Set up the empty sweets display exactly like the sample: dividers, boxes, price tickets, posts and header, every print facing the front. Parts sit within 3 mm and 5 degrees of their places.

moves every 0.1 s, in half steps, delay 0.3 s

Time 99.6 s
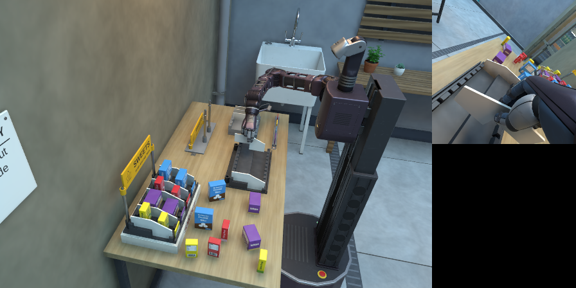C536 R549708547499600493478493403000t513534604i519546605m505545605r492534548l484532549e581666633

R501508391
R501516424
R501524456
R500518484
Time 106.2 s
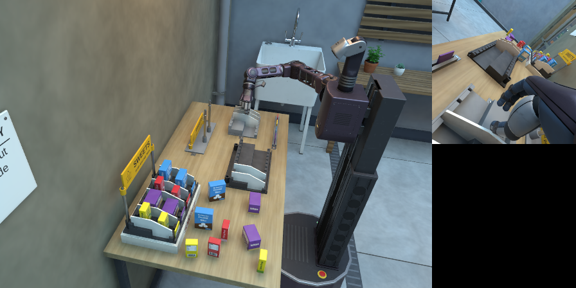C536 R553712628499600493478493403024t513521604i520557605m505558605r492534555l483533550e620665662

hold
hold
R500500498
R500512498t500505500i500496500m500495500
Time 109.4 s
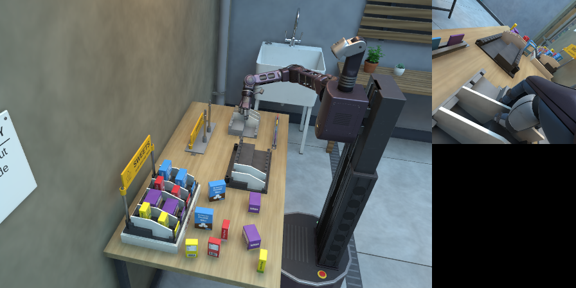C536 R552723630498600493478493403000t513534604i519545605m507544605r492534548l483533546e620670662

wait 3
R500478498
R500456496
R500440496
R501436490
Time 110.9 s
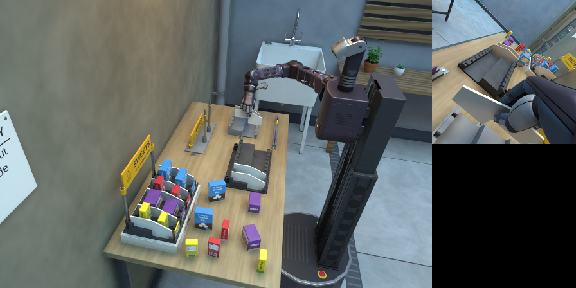C536 R552707603498600494478493403000t513534604i519545605m507544605r492534548l483532548e613664660

R504504364
R504504364e419500438
R504502364
R504504366
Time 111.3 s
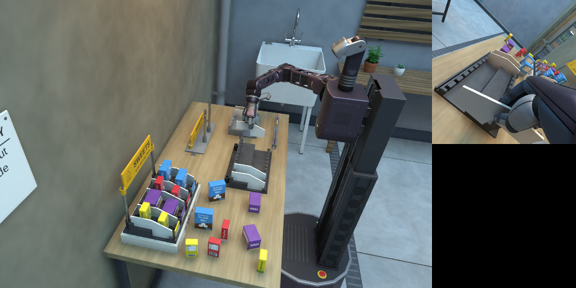C536 R553708575498600494478493403000t513534604i519545605m507544605r492534548l483532548e599666651

R503506373
R503508390
R503516422
R504524452
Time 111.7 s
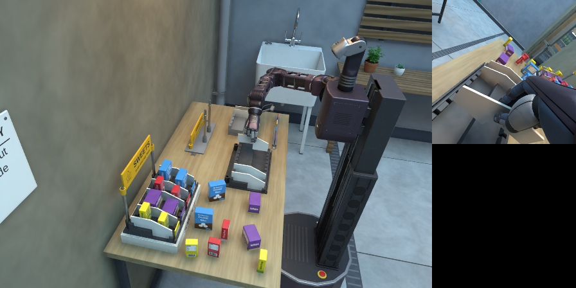C536 R553709548498600494478493403000t513534604i519545605m507544605r492534548l483532548e583667635

R502518480
R501508494500500500500
hold
hold
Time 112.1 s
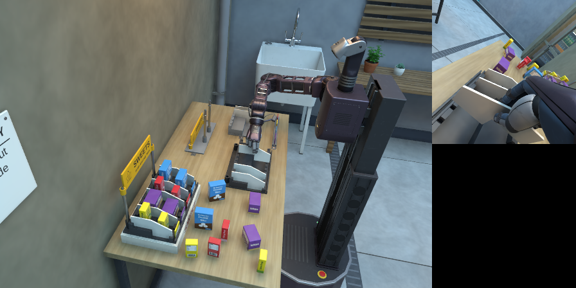C536 R553713537498600493478493403000t513534604i519545605m507544605r492534548l483532548e577670626

hold
R500504498498498502500
R498512500498496504500
R496516502498496502500
R496518500e502504502
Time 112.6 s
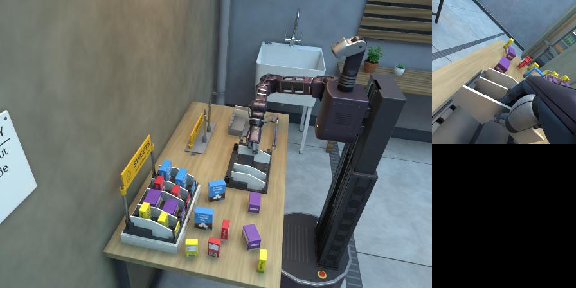C536 R553713537498600493479493403000t513534604i519545605m507544605r492534548l483532548e577670626

R494516499
R494512499
R496514500
R500518498
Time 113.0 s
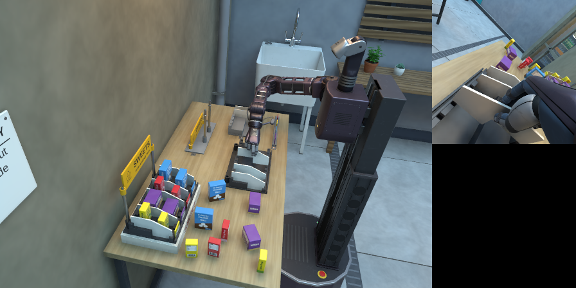C536 R552717538498600492480491402000t513534604i519545605m507544605r492534548l483532548e578672627

R502522498
R502522498
R502520498
R502516496
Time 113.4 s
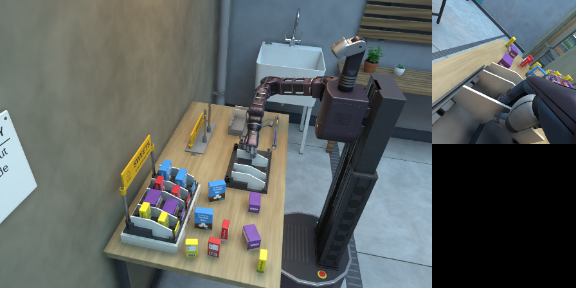C536 R551720538498600492480491402000t513533604i519545605m507544605r492534548l483532548e578674626

hold
R502502498
hold
hold
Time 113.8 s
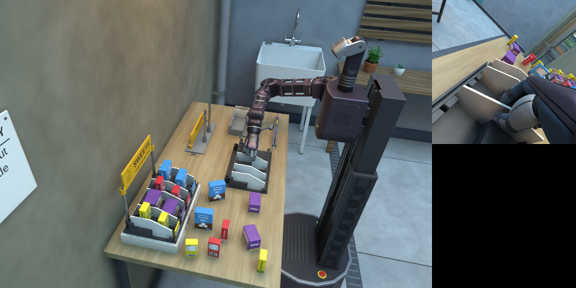C536 R552724538498600492480491402000t513533604i519545605m507544605r492534548l483532548e579676626

hold
Rt501511496i499495498m498494497l500499501
Rt500501500i500499500m500499500l500500501
Rt500498500i500502500m500502500l500501500
Rt500496500i500504500m501504500l500501499
Rt500490500i500510500m501513500r500500502l500501500
Rt499488500i501511500m500513499r500500503
Rt499493500i500508500m499509500r500499503
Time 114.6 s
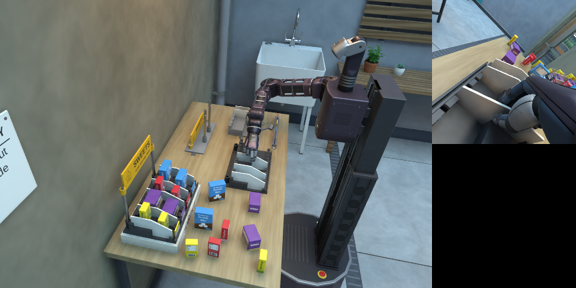C536 R552724538498600492480491402003t513531604i520547605m508547605r492535548l483532549e579676626

Rm498502500r499499505l500500501
Rm498500500
Rr500501503
R500498498r500500502
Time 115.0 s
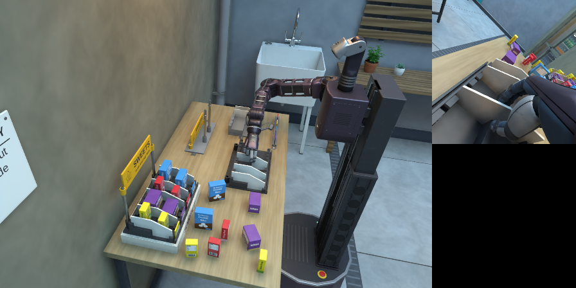C536 R552724538498600492480491402024t512521604i520557605m507558605r492534552l482532549e579676626

R500496498r500500501
R500486498
R502466496
R502446498
R502432500
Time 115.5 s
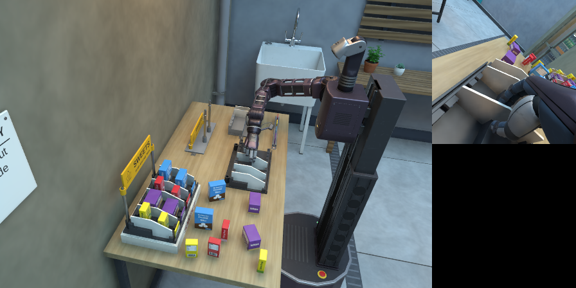C536 R552723538498600492480491402024t512521604i520557605m506558605r492534555l482532550e579675626

R501434526
R502448569
R503468609
R504488633e575484596
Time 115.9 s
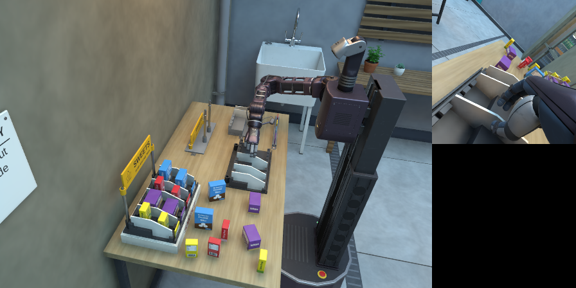C536 R552712538497600492480491402024t512521604i520557605m506558605r492533555l482532550e578669628

R505502642502502498500
R505506644
R505506642
R503506641
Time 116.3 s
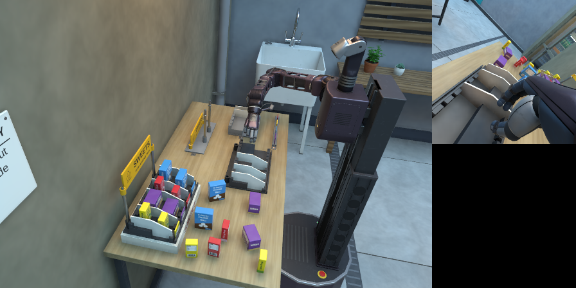C536 R552707561497600492480491402024t512521604i520557605m506558605r492533555l482532550e592665646

R503508641
R503508643e574492537
R503506641502502498500
R503506641
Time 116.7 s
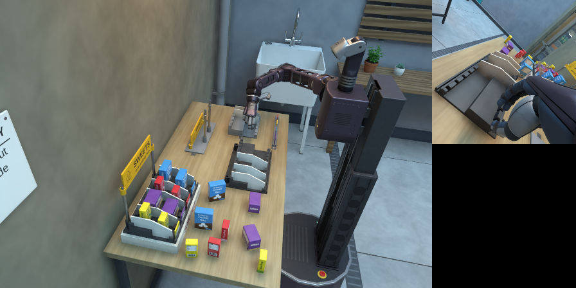C536 R553708590498600492479492403024t512521604i520557605m506558605r492533555l482532550e610666658

R504508637
R503508629
R501514605
R502524569
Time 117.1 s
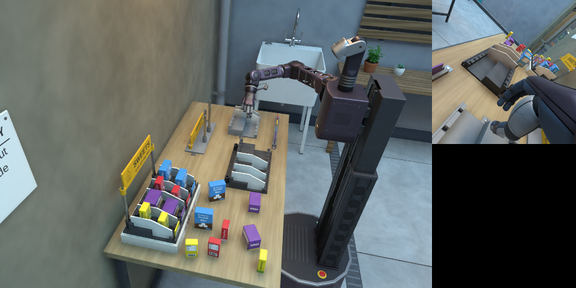C536 R554709619498600492478492403024t512521604i520557605m506558605r492533555l482532550e622665663

R502526534
R501514510
R500504500
hold
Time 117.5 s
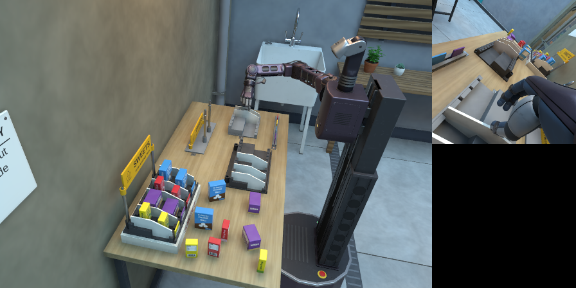C536 R555713639498600492478492403024t512521604i520557605m506558605r492533555l482532550e623666663

hold
R500520498502502500500t500504500i500496500m500496500e498500500
R498540498e496506498
R498546498t500504500i500495500m500496500
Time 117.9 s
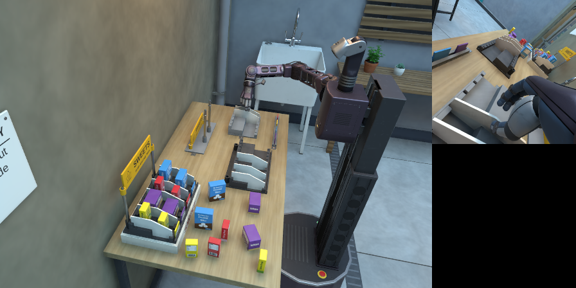C536 R555714640498600493478493403024t512521604i520557605m506558605r492533555l482532550e623666663

R500540498t500503500i500495500m500496500
R502526498t500503500i500495500m500496500
Rt500503500i500495500m500496500
Rt500504500i500495500m500495500
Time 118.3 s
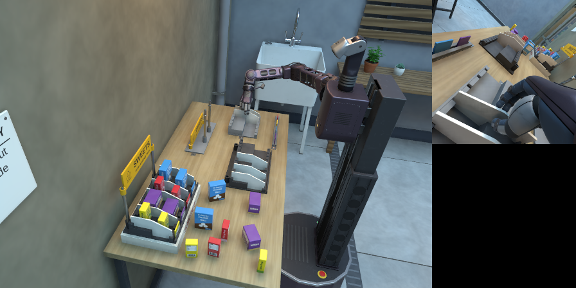C536 R554722640498600493478493403014t512526604i520552605m506553605r492533555l482532550e622668662

Ri500495500m500495500
Rt500504500i500495500m500495500
R500498498t500504500i500495500m500495500
Rt500502500i500499499m500495500
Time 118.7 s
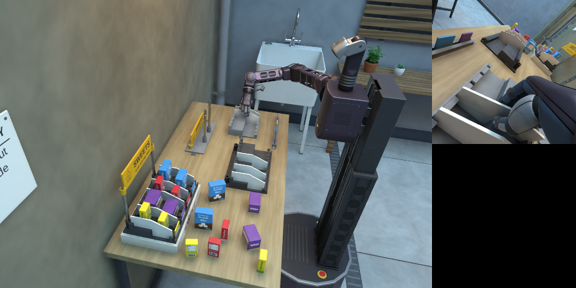C536 R554723640498600493478493403005t513530604i520546606m506548605r492533555l482532550e622669662

Rt501508497i499495497m499497498l500501500
Rt502517493i497491496m499494496r500500498l500501498
Rt503523489i497488495m498491493l501500498
Rt503521490r500500497l501500498
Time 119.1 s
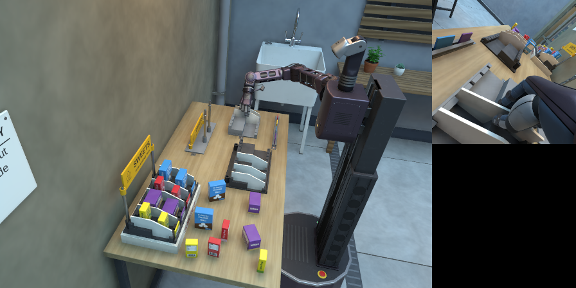C536 R554723640498600494478493403001t513531605i520544605m506544606r492534555l482532550e622669662

Rt503521490i497487494m499490494l501500498
Rm501490495r500500498
Ri494488495r500500498l500500498
hold
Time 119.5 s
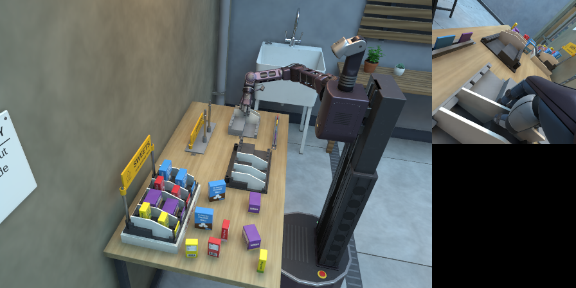C536 R554723640498600493478493403000t513532604i522543605m502544604r492533552l483533547e622669662

Rt502522490r500500498l500500498
Rl501499502
Ri500487494
hold
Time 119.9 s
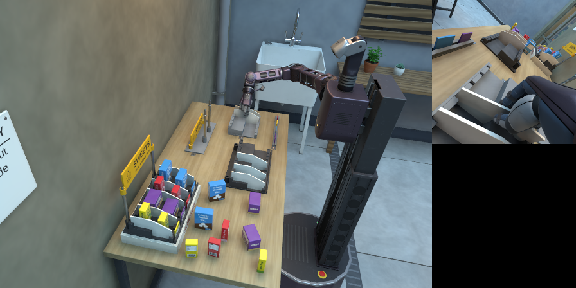C536 R554723640498600493478493403000t512532604i516543606m503544604r492533550l482533545e622669662

Rl501499502
Rt502521490
Rl501499502
hold
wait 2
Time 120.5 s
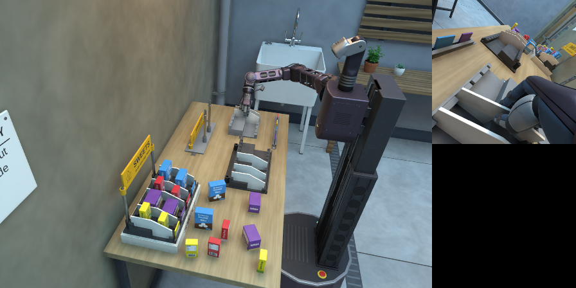C536 R554723640498600493478493403000t512532604i518543605m503544604r492533550l483531549e622669662

hold
R500480498
R500460498
R500442498
R503438490
R503440462
R503446428
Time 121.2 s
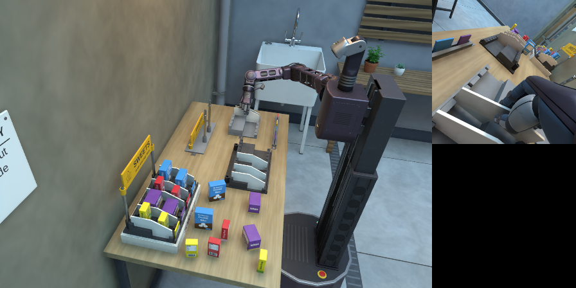C536 R554718640498600493478493403000t513532604i518543605m503544604r492533550l483531549e623667663

R503466396
R505490376e484494496
R506502368
R506504368
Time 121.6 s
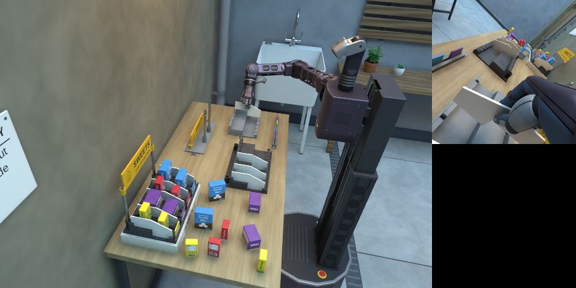C536 R555707630498600494477494403000t513533604i518544606m503544604r492533550l483531549e623664663

R506504368
R506504368
R504504368e432504466
R504504368
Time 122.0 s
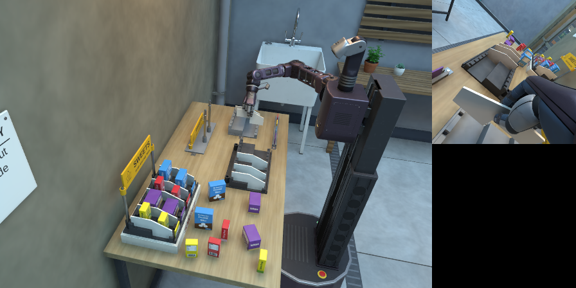C536 R555707604498600494478494403000t513533604i518544606m503544604r492533550l483531549e615665660

R506504366500500500500
R506504368
R507506378
R505508394
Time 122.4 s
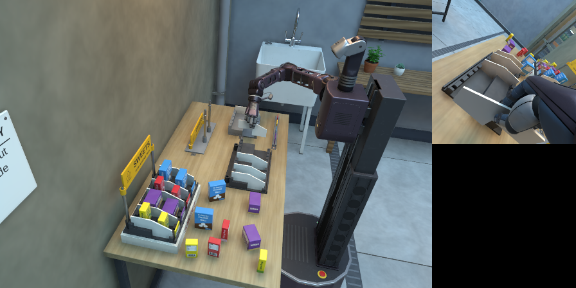C536 R556708578498600494478494403000t513533604i518544606m503544604r492533550l483531549e600666652

R505518426e457510453
R503524456e477512471
R502518480e491506489
Re498504498
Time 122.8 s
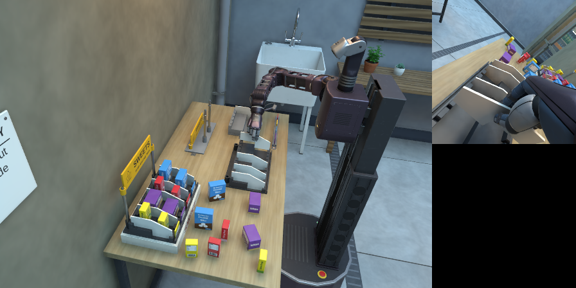C536 R556710554499600494478494403000t513533604i518544606m503544604r492533550l483531549e586668640

hold
hold
R498504500496494498500
R494508499494490497500
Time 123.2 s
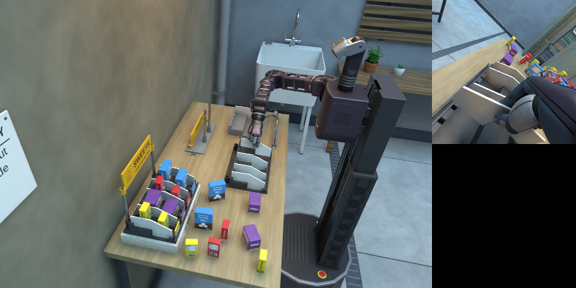C536 R557713551498600494477494403000t513533604i518544606m503544604r492533550l483531549e585669638

R494514499494492497500
R494516499
R496516500
R494512499
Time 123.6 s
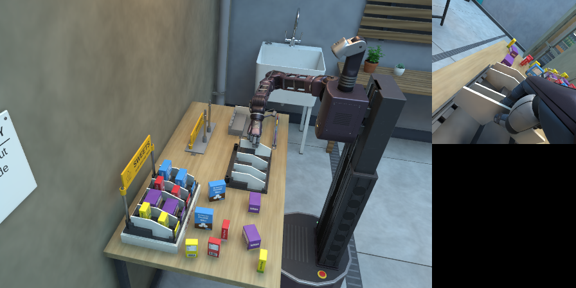C536 R556714551500600491481492402000t513533604i518544606m503544604r492533550l483531549e586671638

R496514500
R498518498
R502522498
R502524498
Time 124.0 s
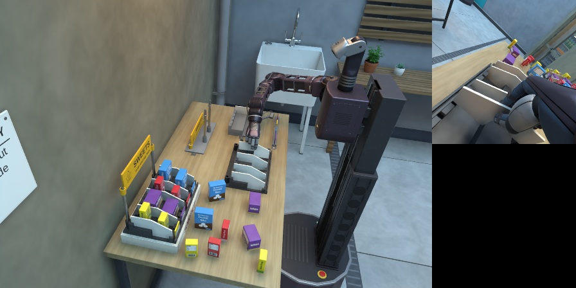C536 R555717551501600491482491402000t513533604i518544606m503544604r492533550l483531549e586673638

R502520498
R502516498
hold
hold
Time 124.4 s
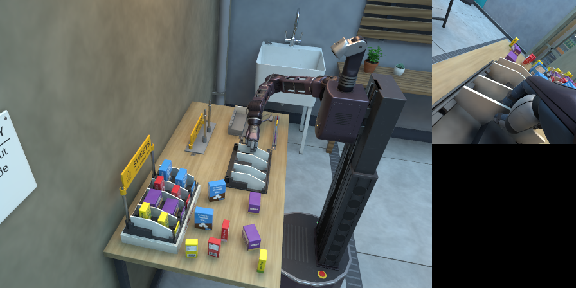C536 R555722551500600491482491402000t513533604i518544606m503544604r492533550l483531549e586675637

hold
Rt501516493i499490496m501493496l500499501
Rt500506498i500497499m500497499
Rt500499500i500501500m500501500l500501500
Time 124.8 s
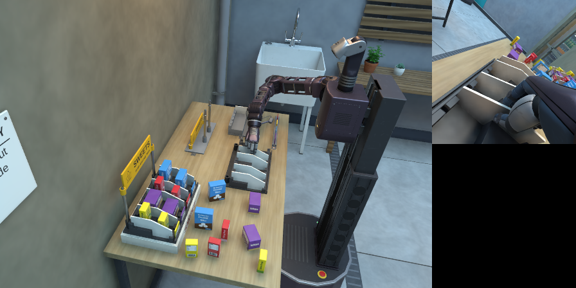C536 R555723551500600491482491402000t513533604i518544606m503544604r492533550l483530549e586676637

Rt500497500i500503500m499503500l500501499
Rt500495500i499505500m499505500
Rt500488500i500514499m500513500r500500503l500501500
Rt500491500i501511499m501511500
Rt500495501i502508500
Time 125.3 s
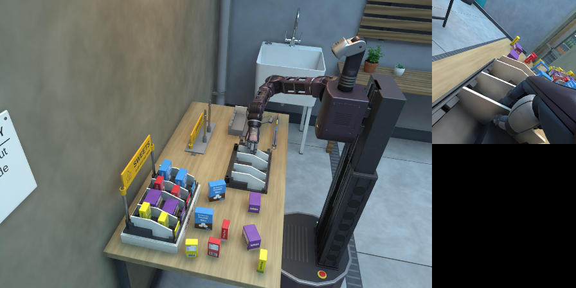C536 R555723551500600491482491402005t513529604i517547606m503547605r492533549l483531549e586676637

Ri502502500m502502500r500500502l500501500
hold
Rr500500502l500501501
R500498498
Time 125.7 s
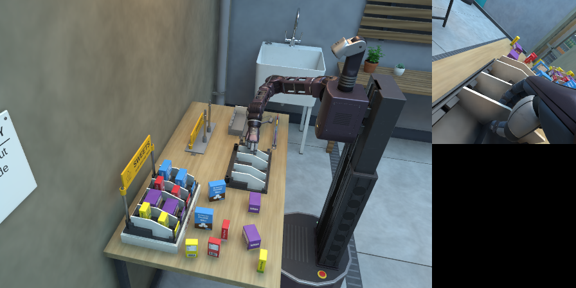C536 R555723551500600491482491402024t513521605i519558605m504557605r492533553l482532549e586676637

R500494498
R500476498r500500501
R502458498
R502444502
R501440512
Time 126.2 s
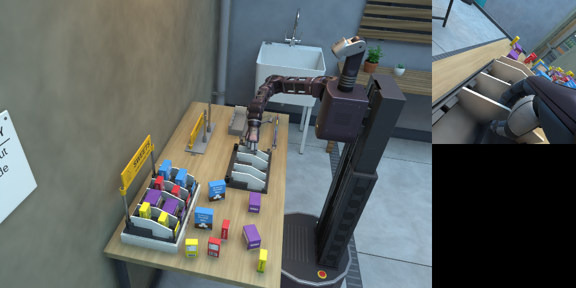C536 R555721551500600491482491402024t513521605i520558605m505557605r492533555l482533550e586675637

R502452553502500500500
R503468593e555474563
R504486621502502500500e576482574
R502494631e586490571
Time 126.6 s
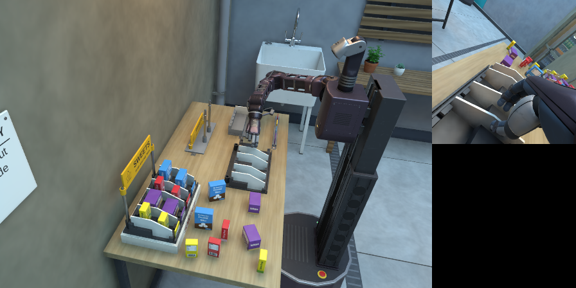C536 R555711556500600491482491402024t513521605i520558605m505557605r492533555l482533550e588669641

R502502633502502500500e587496561
R502502633e583494550
R502502635502502500500e578492542
R502500635e571492533
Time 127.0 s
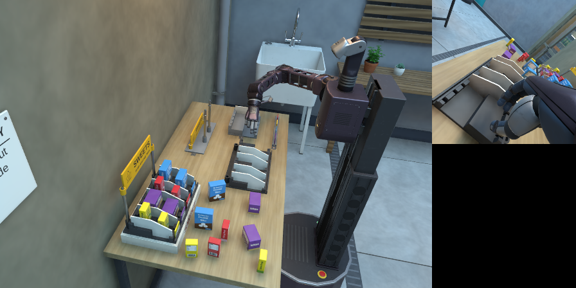C536 R555709582499600492481492402024t513521605i520558605m505557605r492533555l482533550e604666655

R502500635502502500500e561490526
R502502633
R502502635504502500500
R502502633
